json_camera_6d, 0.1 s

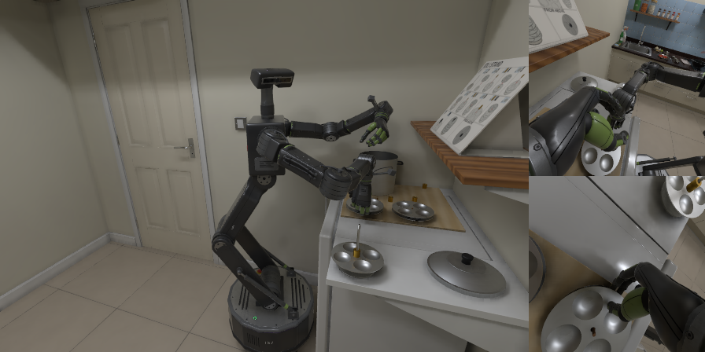R 446 146 1182, 21 61 76, -29 78 -55, 18, tips 15 31 124, 24 64 126, 6 63 126, -10 40 66, -22 39 59. L 452 -154 1179, -68 73 7, -24 -31 92, 38, tips 15 -20 124, 23 -73 125, 6 -73 125, -10 -40 66, -21 -39 59. Base. Camera 1450, -4 -94 -34
{"right": {"position": [0.446, 0.146, 1.182], "rotation": [0.934, 0.101, -0.342, -0.286, 0.785, -0.550], "gripper": 0.018, "thumb": [0.015, 0.031, 0.124], "index": [0.024, 0.064, 0.126], "middle": [0.006, 0.063, 0.126], "ring": [-0.010, 0.040, 0.066], "little": [-0.022, 0.039, 0.059]}, "left": {"position": [0.452, -0.154, 1.179], "rotation": [-0.689, -0.614, -0.384, -0.236, -0.310, 0.921], "gripper": 0.038, "thumb": [0.015, -0.020, 0.124], "index": [0.023, -0.073, 0.125], "middle": [0.006, -0.073, 0.125], "ring": [-0.010, -0.040, 0.066], "little": [-0.021, -0.039, 0.059]}, "base": [0.000, 0.000, 0.000]}

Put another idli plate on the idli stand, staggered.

{"right": {"position": [0.446, 0.144, 1.182], "rotation": [0.935, 0.104, -0.338, -0.256, 0.858, -0.446], "gripper": 0.017, "thumb": [0.015, 0.031, 0.124], "index": [0.024, 0.063, 0.125], "middle": [0.006, 0.063, 0.126], "ring": [-0.010, 0.040, 0.066], "little": [-0.021, 0.039, 0.059]}, "left": {"position": [0.452, -0.154, 1.179], "rotation": [-0.690, -0.614, -0.384, -0.236, -0.311, 0.921], "gripper": 0.039, "thumb": [0.015, -0.019, 0.124], "index": [0.023, -0.073, 0.125], "middle": [0.006, -0.073, 0.125], "ring": [-0.010, -0.040, 0.066], "little": [-0.021, -0.039, 0.059]}, "base": [0.000, 0.000, 0.000]}
